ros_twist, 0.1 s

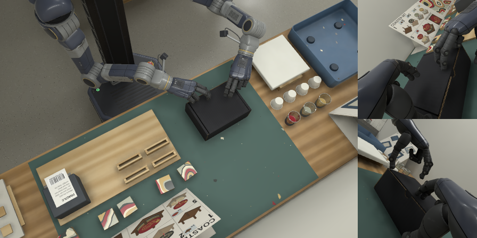R 483 134 65, 42 40 -82, 59 57 58, 77, tips 15 1 124, 23 93 125, 6 93 125, -10 40 66, -21 39 59. L 527 250 107, 24 -27 -93, -62 70 -36, 77, tips 15 0 123, 24 -92 126, 6 -92 125, -10 -40 66, -21 -39 59. Base. Camera 888 -237 1211, -29 21 -93, 51 86 3

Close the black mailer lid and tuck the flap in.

right_twist: {linear: {x: -0.007, y: -0.001, z: -0.014}, angular: {x: 0.00, y: 0.00, z: 0.00}}
right_gripper: {position: 0.076}
right_thumb: {thumb_x: 0.000, thumb_y: 0.000, thumb_z: 0.000}
right_index: {index_x: 0.000, index_y: 0.000, index_z: 0.000}
right_middle: {middle_x: 0.000, middle_y: 0.000, middle_z: 0.000}
right_ring: {ring_x: 0.000, ring_y: 0.000, ring_z: 0.000}
right_little: {little_x: 0.000, little_y: 0.000, little_z: 0.000}
left_twist: {linear: {x: 0.000, y: 0.000, z: 0.000}, angular: {x: 0.00, y: 0.00, z: 0.00}}
left_gripper: {position: 0.076}
left_thumb: {thumb_x: 0.000, thumb_y: 0.000, thumb_z: 0.000}
left_index: {index_x: 0.000, index_y: 0.000, index_z: 0.000}
left_middle: {middle_x: 0.000, middle_y: 0.000, middle_z: 0.000}
left_ring: {ring_x: 0.000, ring_y: 0.000, ring_z: 0.000}
left_little: {little_x: 0.000, little_y: 0.000, little_z: 0.000}
cmd_vel: {linear: {x: 0.000, y: 0.000}, angular: {z: 0.00}}
